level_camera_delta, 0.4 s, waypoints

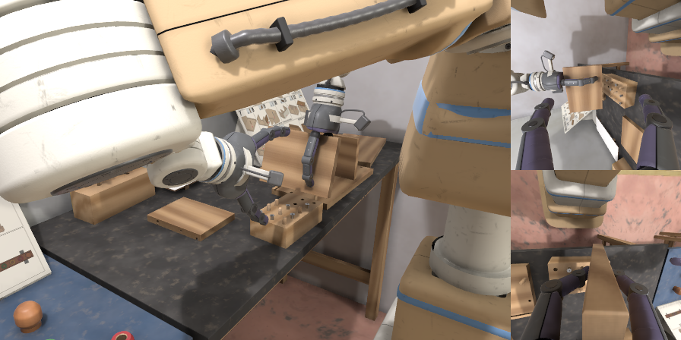R 116 297 726, -15 96 -22, -56 -27 -79, 8, tips 0 -12 145, 0 14 146. L 29 237 600, 52 42 75, -24 91 -34, 126, tips 0 75 146, 0 -73 147. Base. Camera 430, 0 36 93, 100 0 0

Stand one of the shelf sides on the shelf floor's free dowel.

R526523625520502485492t500535474i500450458 L500500500t500500500i500500500 B500500500
